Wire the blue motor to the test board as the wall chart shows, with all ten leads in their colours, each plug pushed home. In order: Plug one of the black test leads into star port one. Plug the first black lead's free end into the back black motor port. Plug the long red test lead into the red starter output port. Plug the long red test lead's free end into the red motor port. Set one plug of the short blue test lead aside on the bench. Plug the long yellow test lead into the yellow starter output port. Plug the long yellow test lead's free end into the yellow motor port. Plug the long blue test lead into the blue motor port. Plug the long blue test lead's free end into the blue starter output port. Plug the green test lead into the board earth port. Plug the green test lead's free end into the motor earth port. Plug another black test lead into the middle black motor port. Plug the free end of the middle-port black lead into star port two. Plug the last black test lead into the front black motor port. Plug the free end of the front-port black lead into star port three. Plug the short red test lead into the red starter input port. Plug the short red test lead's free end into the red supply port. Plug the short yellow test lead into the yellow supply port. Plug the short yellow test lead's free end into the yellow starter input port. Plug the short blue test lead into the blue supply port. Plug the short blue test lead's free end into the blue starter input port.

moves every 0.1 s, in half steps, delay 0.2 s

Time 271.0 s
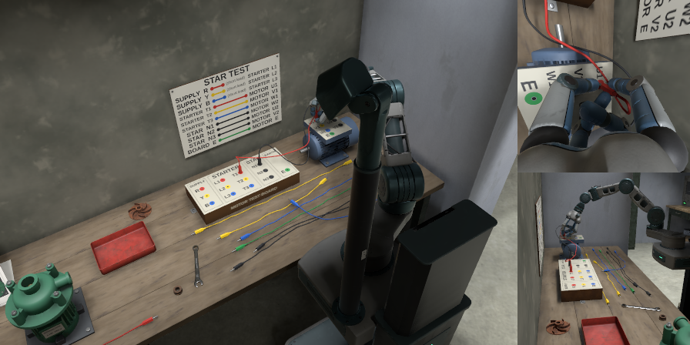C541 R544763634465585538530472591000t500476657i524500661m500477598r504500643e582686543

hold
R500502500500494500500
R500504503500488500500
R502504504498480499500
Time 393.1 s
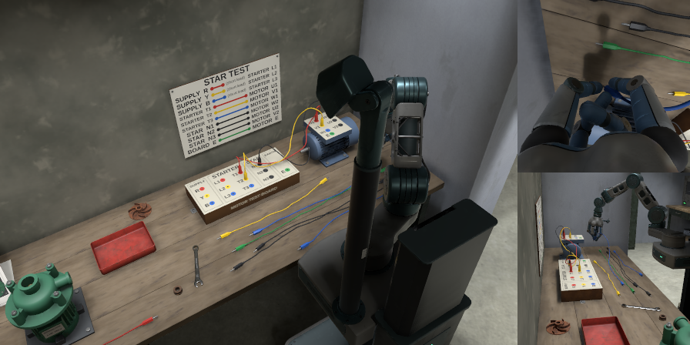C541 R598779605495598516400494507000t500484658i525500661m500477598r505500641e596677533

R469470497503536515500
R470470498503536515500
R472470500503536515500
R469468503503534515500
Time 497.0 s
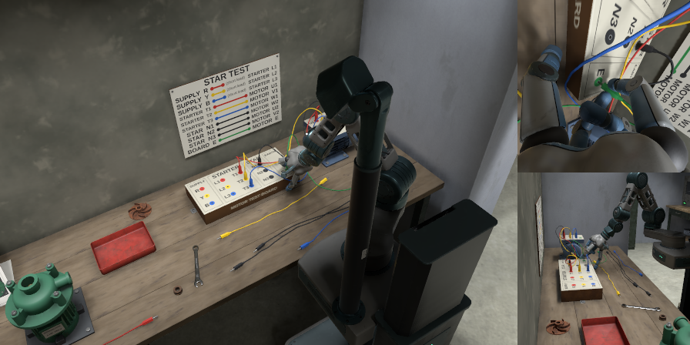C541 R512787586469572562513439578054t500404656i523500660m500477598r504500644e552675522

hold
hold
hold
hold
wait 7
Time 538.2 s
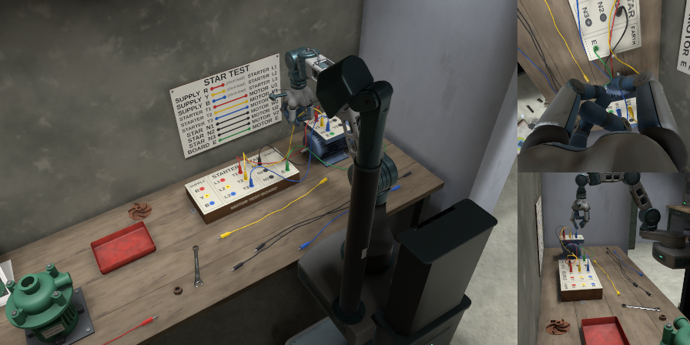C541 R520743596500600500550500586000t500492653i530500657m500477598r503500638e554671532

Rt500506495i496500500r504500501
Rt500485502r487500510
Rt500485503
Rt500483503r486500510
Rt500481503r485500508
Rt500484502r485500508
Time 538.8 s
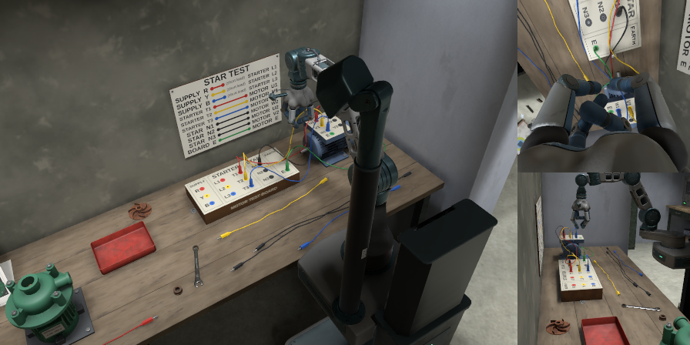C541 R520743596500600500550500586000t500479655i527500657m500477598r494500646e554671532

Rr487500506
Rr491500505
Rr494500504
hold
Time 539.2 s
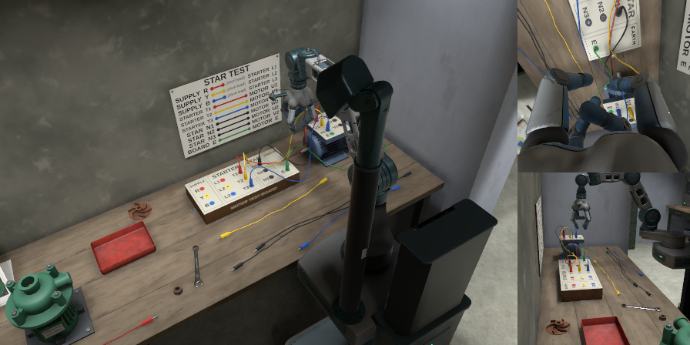C541 R520743596500600500550500586000t500462657i527500657m500477598r479500654e554671532

hold
Rt500510503
Rt500513502
Rt500523494
Rt500528486
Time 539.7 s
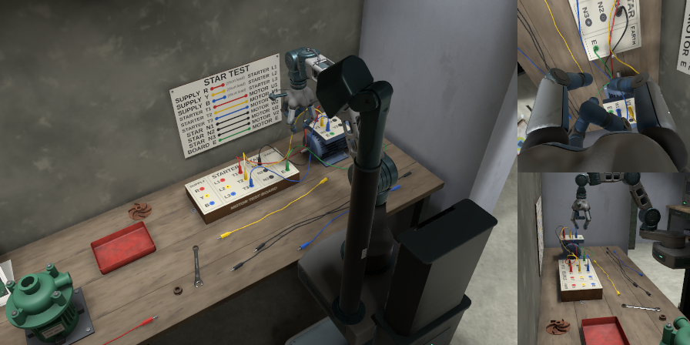C541 R520743596500600500550500586000t500463658i527500657m500477598r474500658e554671532

Rt500527484
Rt500522485
Rt500518487
Rt500516488
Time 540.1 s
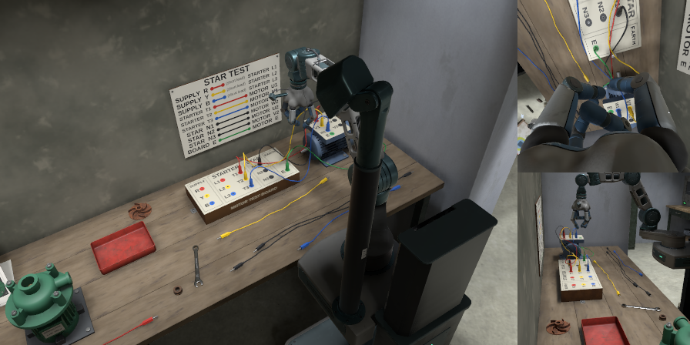C541 R520743596500600500550500586000t500496647i527500657m500477598r474500658e554671532

Rt500515488
Rt500514488
Rt500513488
Rt500511489
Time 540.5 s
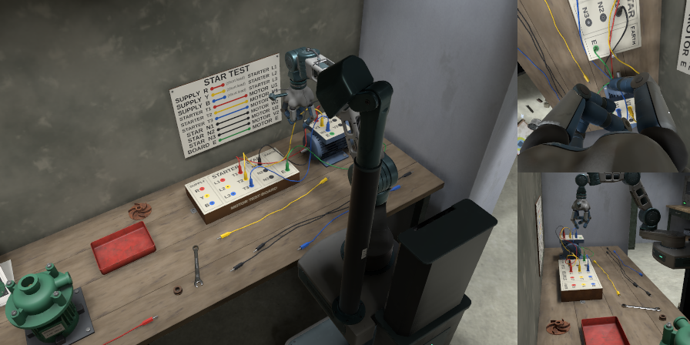C541 R520743596500600500550500586000t500515633i527500657m500478598r474500658e554671532

R498502499
R497516500500502500500m500496501
R494532501500506500500
R489554501500510500500m500495500
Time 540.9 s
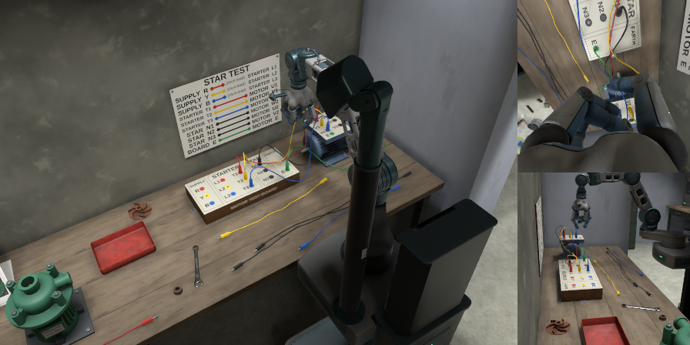C541 R520743596500600500550500586000t500521629i527500657m500481596r474500658e554671532

R486570501500512500500
R485576503500514500500
R486574501499514502500
R490568499499512502500
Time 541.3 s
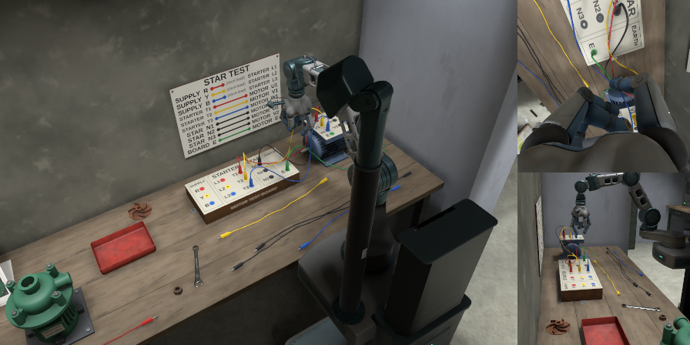C541 R518754596500600500556500583000t500521629i527500657m500481596r474500658e552673534

R494560501502508501500
R497550500
R497542500
R500540500
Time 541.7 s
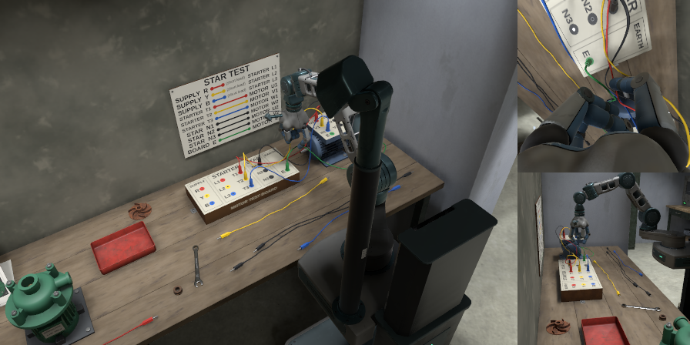C541 R516769596500600499563501578000t500521629i526500657m500481596r474500658e548676538

R500536500
R500522500
hold
hold
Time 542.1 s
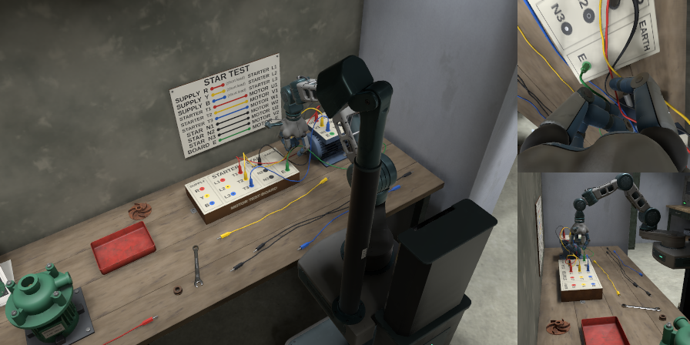C541 R515778596500600500563500578000t500521629i527500657m500481596r474500658e547679541

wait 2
Ri493500501r507500501
hold
Ri493500500r508500500
Ri491500498r510500497
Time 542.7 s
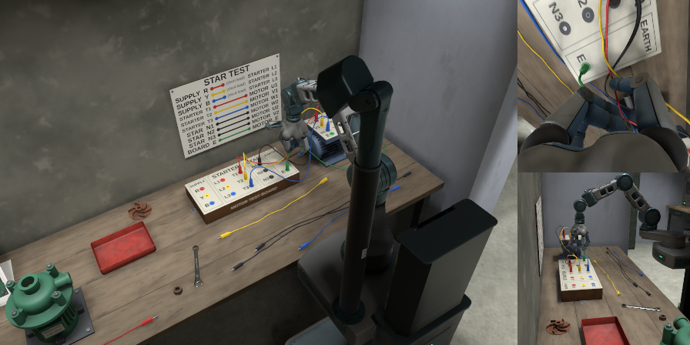C541 R515778596500600500563500578000t500521628i525500658m500481596r475500658e547679541

Ri490500497r511500496
Ri490500497r511500496
Ri490500497r510500497
Ri492500497
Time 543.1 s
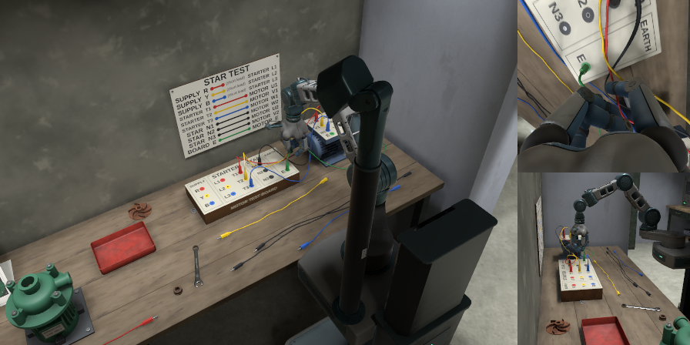C541 R515778596500600500563500578000t500521628i514500657m500481596r487500656e547679541

Ri494500498
hold
hold
R505484494
R512466489
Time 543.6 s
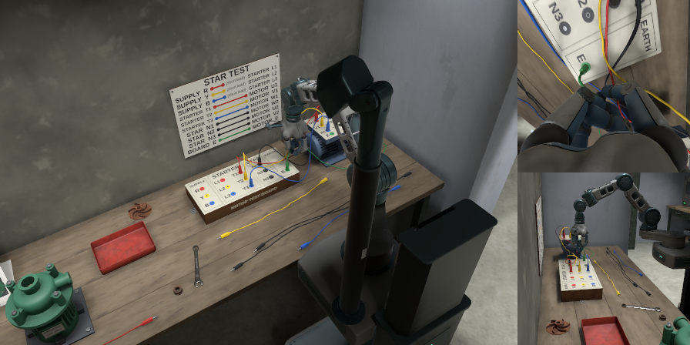C541 R515778596500600500563500578000t500521628i508500656m500481596r493500655e547679541

R514456486500502500500
R518458481
R522462474
R529466465e534478466
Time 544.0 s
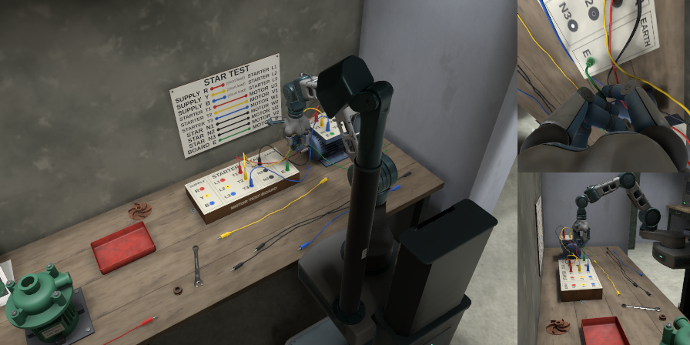C541 R518772594500600500563500577000t500521628i508500656m500481596r493500655e549676538

R533468457e539476460
R538470454e539476457
R537472453498500499500e537476455
R537476453
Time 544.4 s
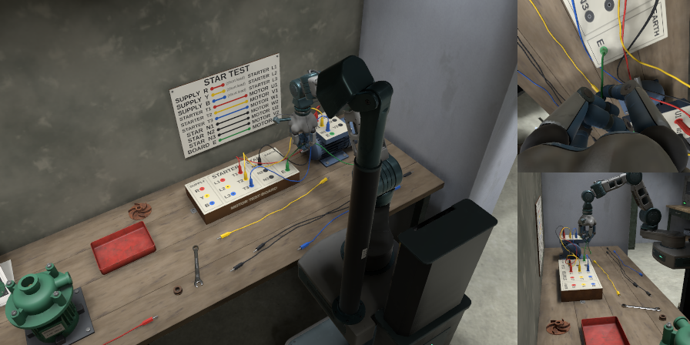C541 R524764586500600500563500577000t500521628i508500656m500481596r493500655e556671530

R537478453
R538478454
R538480454
R537484455
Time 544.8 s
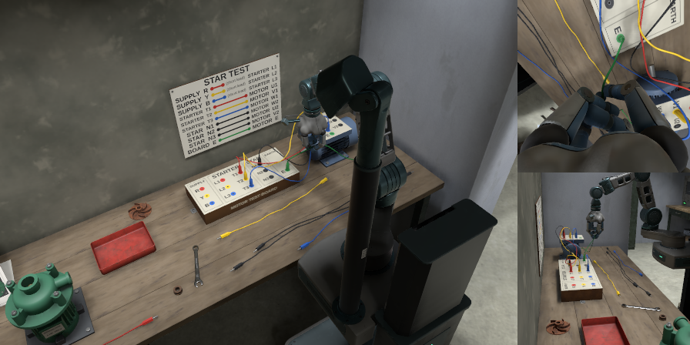C541 R532759576500600500563500577000t500521628i509500656m500481596r493500655e564666520

R536488454
R536490457
R536490457
R536492457
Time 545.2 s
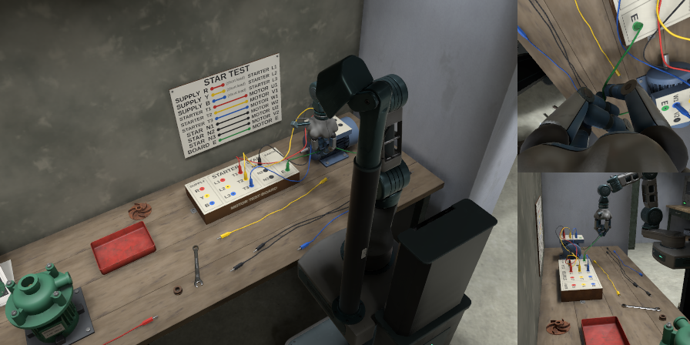C541 R539757566500600500563500577000t500521628i510500657m500481596r493500655e572663510

R536492457
R539492457
R537492458
R533494460
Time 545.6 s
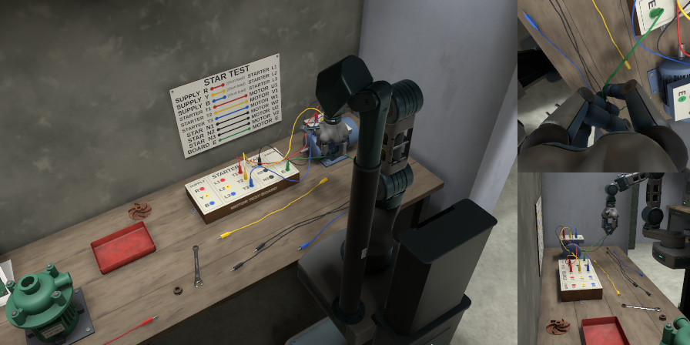C541 R547755557500600500563500577000t500521628i510500657m500481596r494500655e579662501

R527494468
R519494477
R509496489
hold
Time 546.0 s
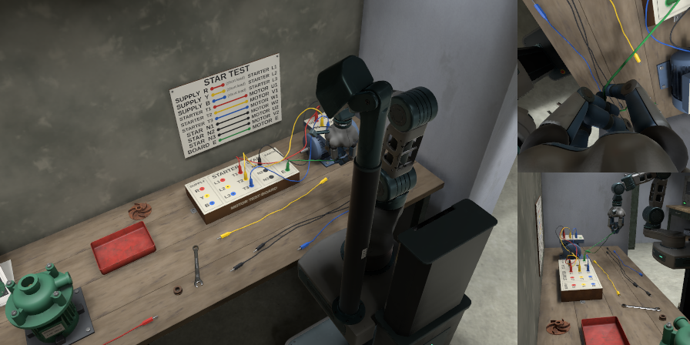C541 R554754550500600500563500577000t500521628i510500657m500481596r494500655e585662492

R501500498
hold
hold
hold
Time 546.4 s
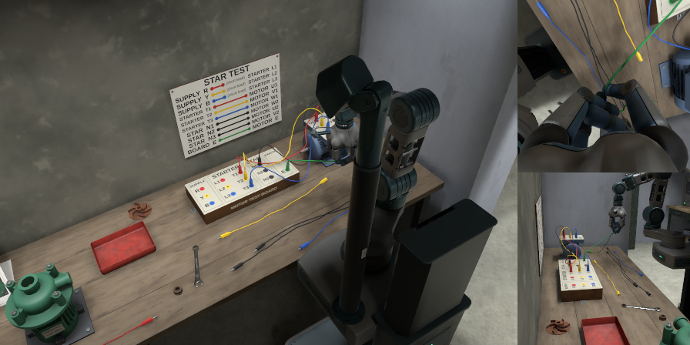C541 R554754549500600500563500577000t500521628i510500657m500481596r494500655e586662490

hold
R494502513
R487506528
R480510546
R475514558
R473518563
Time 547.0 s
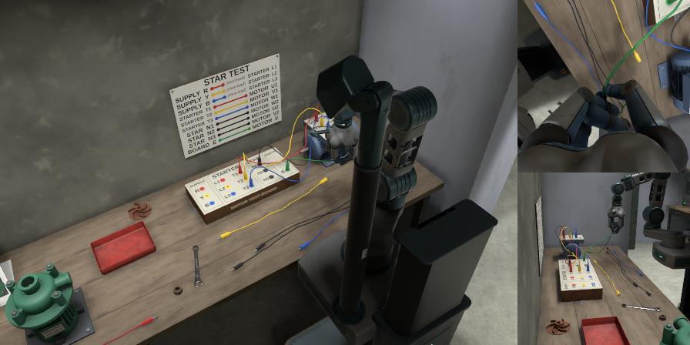C541 R553754552500600499563500577000t500521628i509500656m500481596r494500655e584662493

R474522562
R475526558e474510559
R479532553e477512556
R482538547
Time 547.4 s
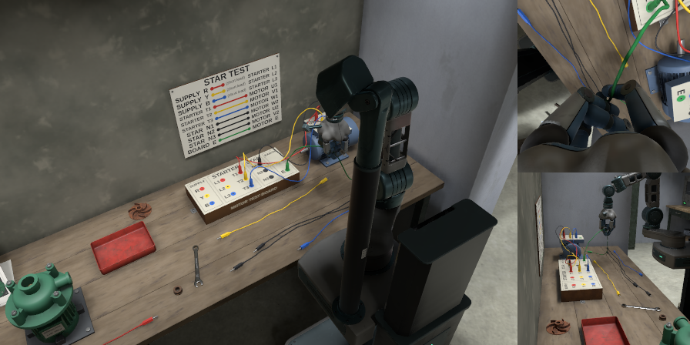C541 R548758564500600499563501577000t500521628i509500656m500481596r493500655e576662506

R481540544
R484542541
R486542538
R491534529
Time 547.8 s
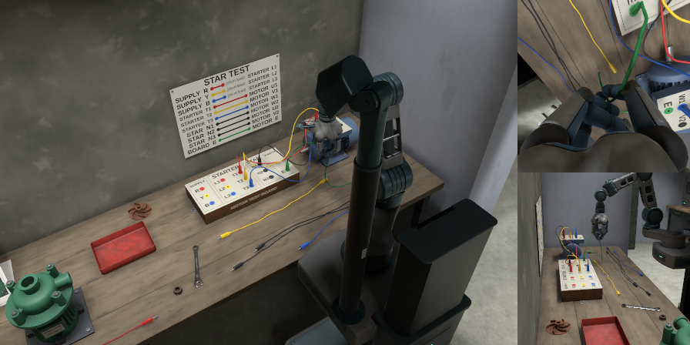C541 R543766575501600499563501577000t500521628i509500656m500481596r493500655e570666519

R493522520
hold
R499502502
R498500499502500501500
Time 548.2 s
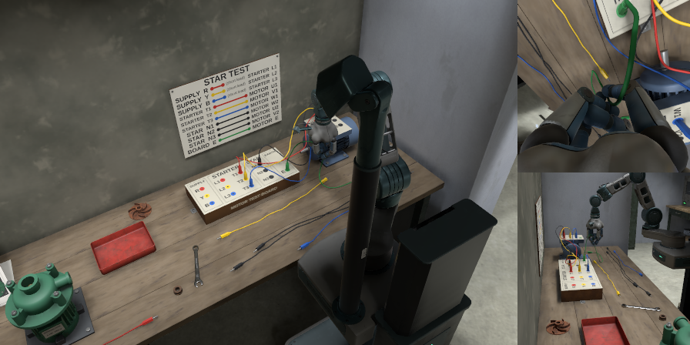C541 R541773582500600499563500577000t500521628i509500656m500481596r493500655e566669527

R500500500
hold
hold
Ri507500500r492500501
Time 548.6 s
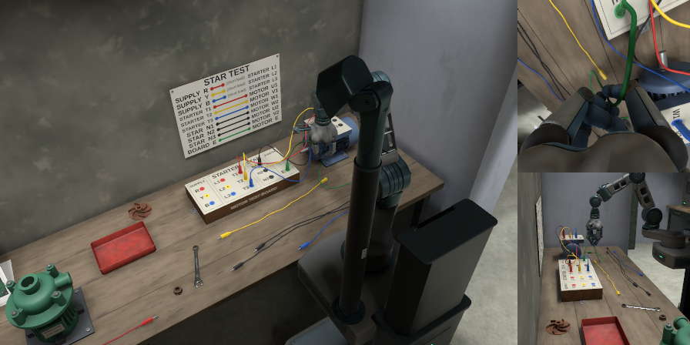C541 R541773582500600500563500577000t500521628i509500656m500481596r493500655e566669527

Rr493500500
Ri507500500r493500500
Ri508500500r493500500
Ri509500501r491500501
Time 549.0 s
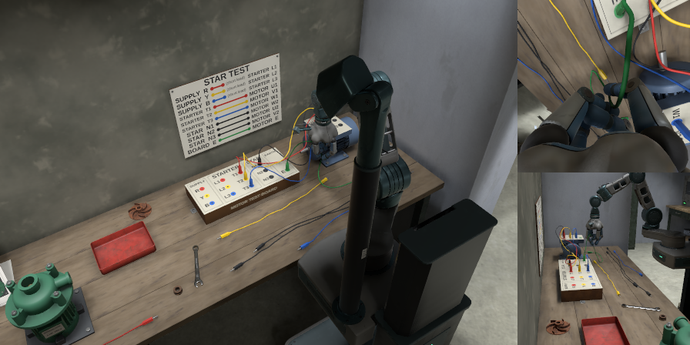C541 R541773582500600500563500577000t500521628i514500656m500481596r488500655e566669527

Ri510500501r490500501
Ri509500501r489500502
hold
hold
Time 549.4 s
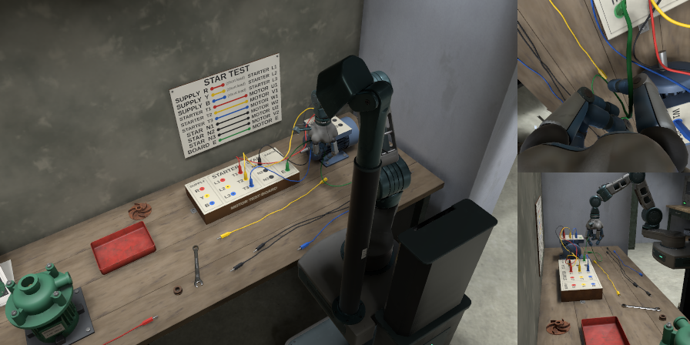C541 R541773582500600500563500577000t500521628i524500657m500481596r478500656e566669527

hold
R508486499
R517472498
R527456499
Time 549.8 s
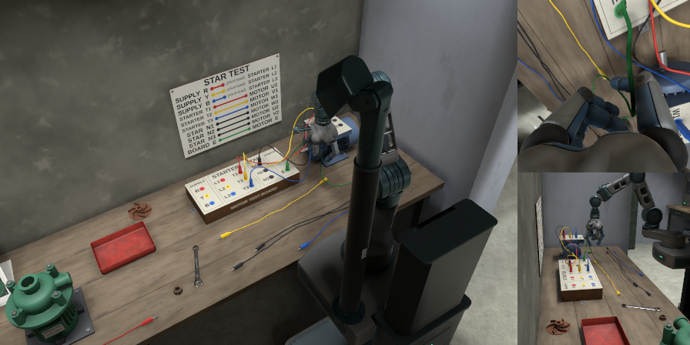C541 R541773582500600500563500577000t500521628i529500657m500481596r472500657e566669527

R534446500
R537442500
R538444498500498500500
R528456497
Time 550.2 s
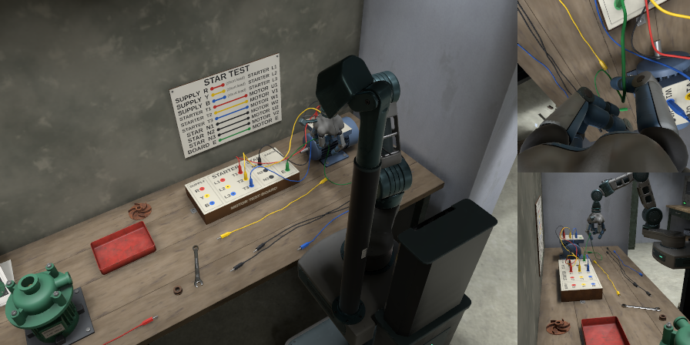C541 R547763582500600500563500577000t500521628i529500657m500481596r472500657e570667522

R518470500498500499500
R508486499
R503496500
hold
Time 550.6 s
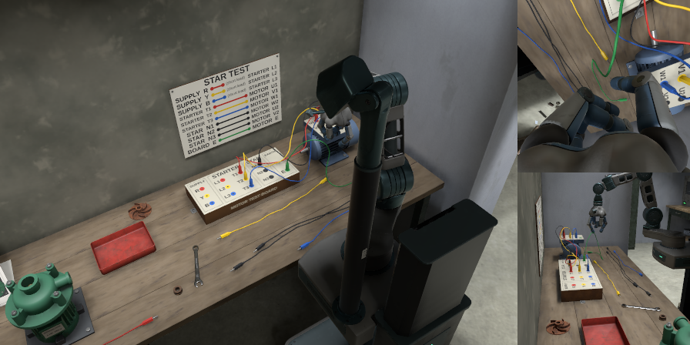C541 R553755581500600500563500578000t500521628i529500657m500481596r472500657e574665517

hold
hold
hold
hold
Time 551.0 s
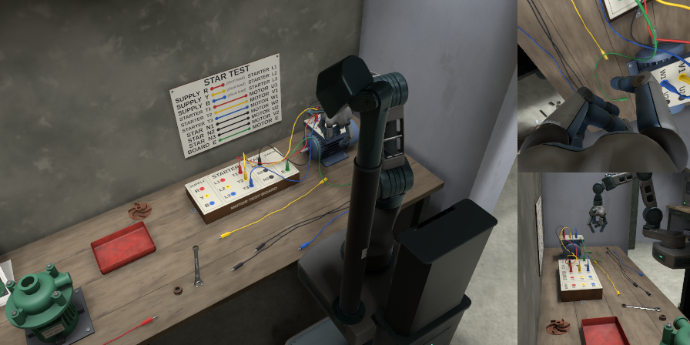C541 R553755581500600500563500578000t500521628i529500657m500481596r472500657e574665517

hold
hold
Rt500499505
Rt500486517
Rt500477521
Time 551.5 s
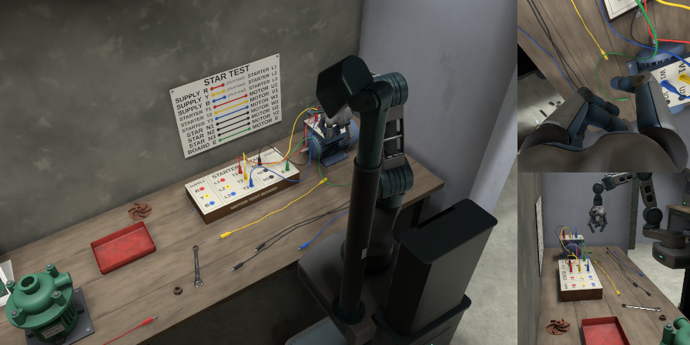C541 R553755581500600500563500578000t500521628i529500657m500481596r472500657e574665517

Rt500482511m500496501
Rt500484506m500498501
Rt500484505
Rt500482506
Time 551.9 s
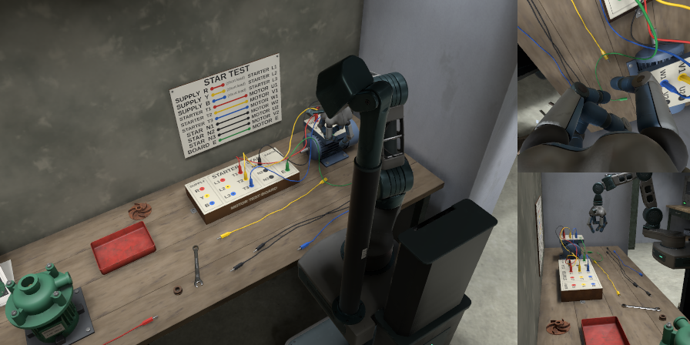C541 R553755581500600500563500578000t500500649i529500657m500477597r472500657e574665517

Rt500481505
Rt500481504
Rt500487502
Rt500493501
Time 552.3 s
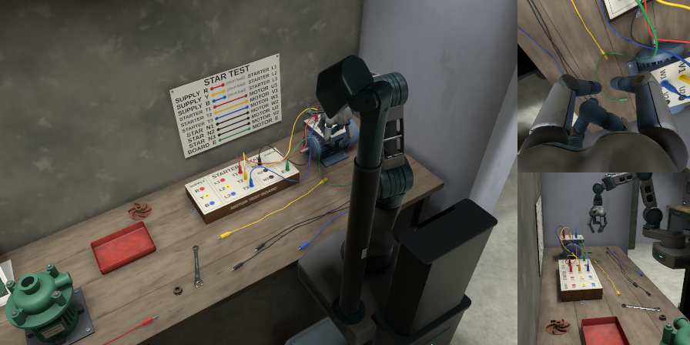C541 R553755581500600500563500578000t500479655i529500657m500476598r472500657e574665517

hold
R502500501
R507500504500508500500
R516502508500516500500
